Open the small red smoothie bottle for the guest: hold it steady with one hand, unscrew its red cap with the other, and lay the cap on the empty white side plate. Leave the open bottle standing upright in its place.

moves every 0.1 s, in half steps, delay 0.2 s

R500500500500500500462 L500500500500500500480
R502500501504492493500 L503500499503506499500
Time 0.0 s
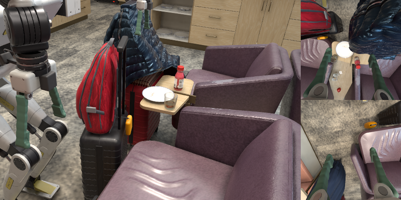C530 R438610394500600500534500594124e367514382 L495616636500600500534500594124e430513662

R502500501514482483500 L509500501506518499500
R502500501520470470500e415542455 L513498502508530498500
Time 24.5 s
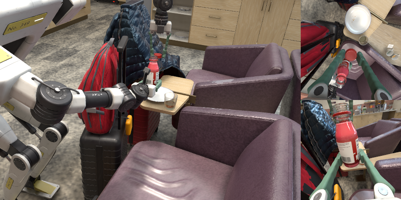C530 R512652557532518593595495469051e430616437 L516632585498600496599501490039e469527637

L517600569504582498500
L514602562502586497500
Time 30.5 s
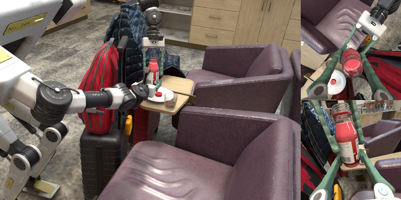C530 R512652557532518593595495469051e430616437 L511642554505591459401500487055e469525634

L500500500500500500490
hold
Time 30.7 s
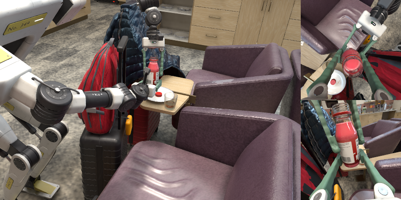C530 R512652558532518593595495469051e430616437 L511642554505591459401500487054e469525635

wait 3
R500498500500500500539
hold
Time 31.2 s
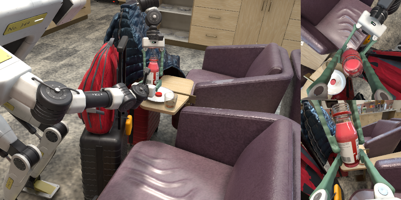C530 R512652558532518593595495469051e430616437 L511642554505591459401500487054e469525634

hold
R498502499
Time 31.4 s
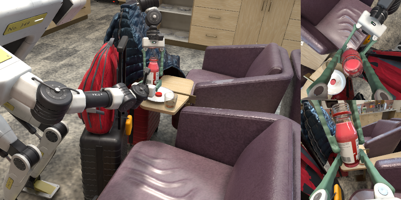C530 R512652558532518593595495469053e430616437 L511642554505591459401500487054e469525635

hold
L500496500
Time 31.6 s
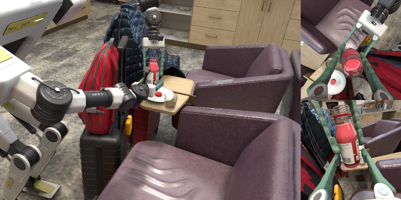C530 R512652558532518593595495469078e430616437 L511643554505591459401500487054e470525634

R499500497 L502498504
R496500488 L509500523
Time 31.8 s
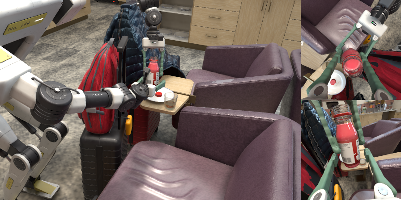C530 R512652558532518593595495469090e430616437 L511643554505591459401500487054e470525634

R493500478 L516504544500498500500
R491500470 L525510567500494500500
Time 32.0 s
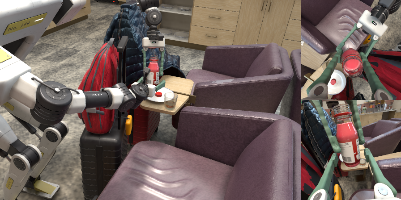C530 R512652557532518593595495469090e430616437 L511643554505591459401500487054e469525635

R488500468 L534518583503488499500
R487500465 L543522591504488501500e487524542
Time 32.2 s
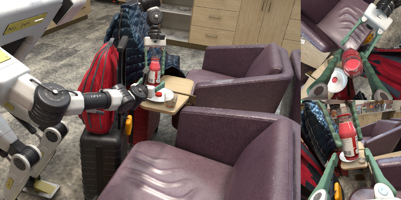C530 R511652554532518593595495469090e429616435 L513643560505591459401500486054e468526637

R488500468 L546526593504490501500e491526535
R490500472 L549530593504490501500
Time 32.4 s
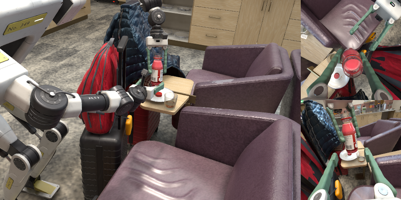C530 R509652551532518593595495468090e428616431 L517645569507591460402500482054e467528642

R491500474 L549530593503490499500
R492500480 L549532593503490499500
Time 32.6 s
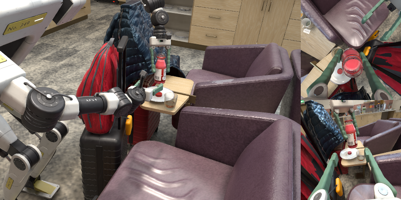C530 R508652547532518593595495468090e427616427 L522649579508592461402500478054e466531646

R496500485 L547534592504492501500
R497500493 L548534590504492501500
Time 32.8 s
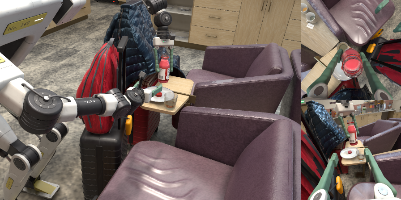C530 R507652545532518593595495469090e426616425 L527652589509592462403499475054e465533648

L551536589503492499500
L550538591503490499500
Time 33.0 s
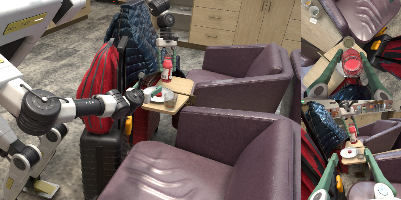C530 R507652544532518593595495469090e425616423 L533656599510593464404499472054e466536649

L548540590503490499500
L548542587506490499500
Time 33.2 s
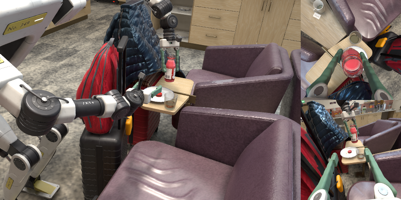C530 R507652543532518593595495469090e425616423 L538660609511593465405499469054e467540650

L549544586506490499500
L548548583504488498500
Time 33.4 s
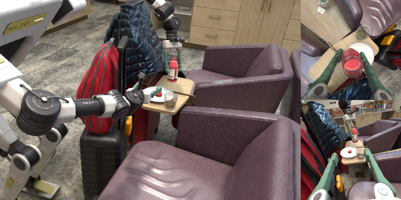C530 R507652543532518593595495469090e425616423 L543664618511593466406499466054e469544650

L543552579504486498500
L536554568504482501500
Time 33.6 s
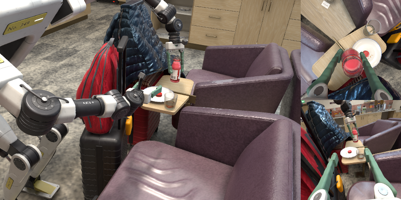C530 R507652543532518593595495469090e425616423 L548669627512594468407499462054e472549648

L530554552506480502500
L518554527504486501500
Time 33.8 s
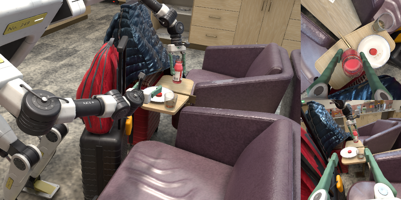C530 R507652543532518593595495469090e425616423 L552675636514594470409500458054e474556647

L506550509503492499500
L500540500
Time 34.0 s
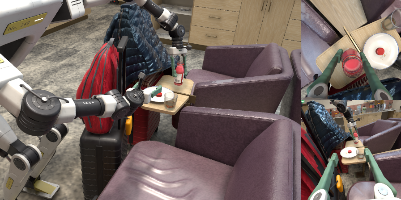C530 R507652543532518593595495469090e425616423 L555681640515595472413499451054e476563645

L499526497
L501512498
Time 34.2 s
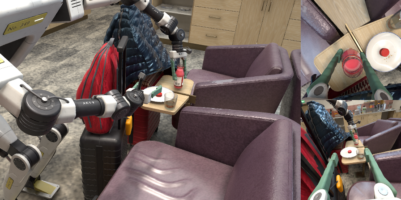C530 R507652543532518593595495469090e425616423 L555687641515595473414500450054e478568644

hold
hold
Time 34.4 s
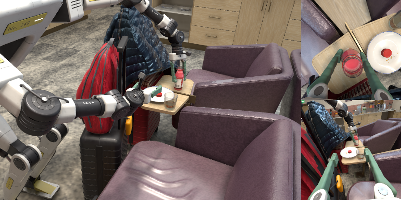C530 R507652543532518593595495469090e425616423 L555689641515595473414500450054e478570644

L500500500500500500538
hold
hold
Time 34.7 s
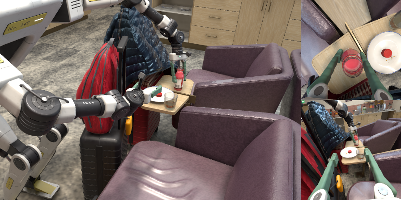C530 R507652543532518593595495469090e425616423 L556689641516595473414500450054e478571644

hold
hold
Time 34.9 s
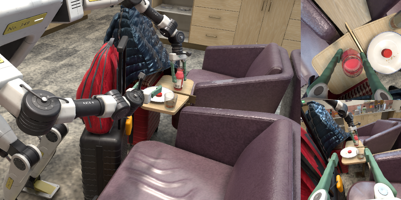C530 R507652543532518593595495469090e425616423 L556689641515595473414500450060e478571643

hold
L499496502
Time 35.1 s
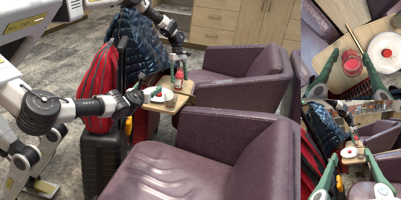C530 R507652543532518593595495469090e425616423 L556689641515595473414500450087e478571643

L496476507
L491452513
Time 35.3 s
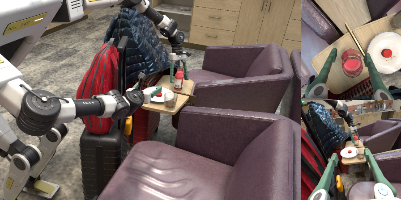C530 R507652543532518593595495469090e425616423 L556689641515595473414500450092e478571643

L489428519
L487414523
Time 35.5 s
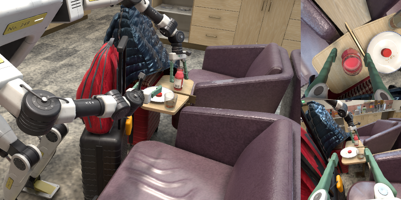C530 R507652543532518593595495469090e425616423 L555687641515595473414500450092e478569644

L488404521e471434529
L488404518
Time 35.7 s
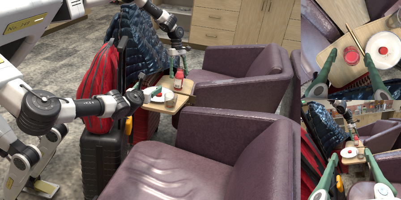C530 R507652543532518593595495469090e425616423 L554680643516595473414500450092e475563647

L490412515
L493426514
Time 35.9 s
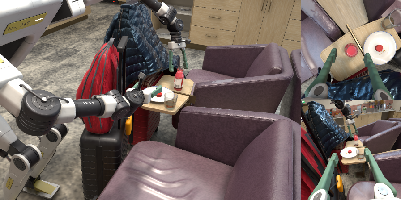C530 R507652543532518593595495469090e425616423 L553670646516595473414501449092e472556650

L495440511
L494454508
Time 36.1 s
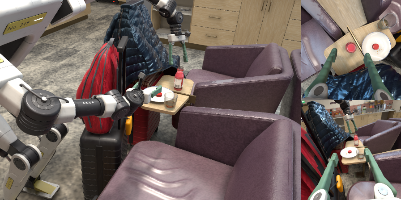C530 R507652543532518593595495469090e425616423 L552660647516595473414501449092e469550652

L497476505
hold
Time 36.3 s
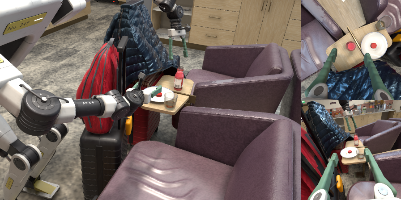C530 R507652543532518593595495469090e425616423 L551654648516595473414500450092e467545652

hold
L501500498
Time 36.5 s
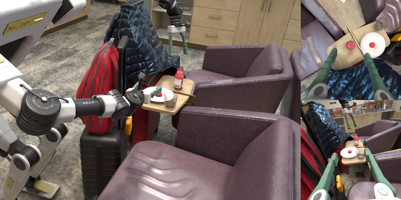C530 R507652543532518593595495469090e425616423 L551651649516595473414500450092e467543653

hold
hold
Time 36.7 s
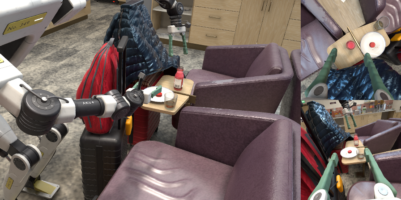C530 R507652543532518593595495469090e425616423 L551651649516595473414500450092e467544652

hold
hold
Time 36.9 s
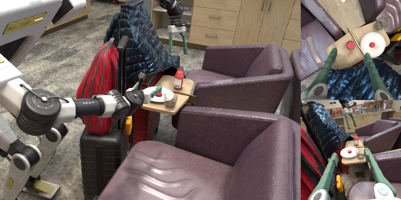C530 R507652543532518593595495469090e425616423 L551651649515595473414500450092e467544652

L500498500
hold
hold
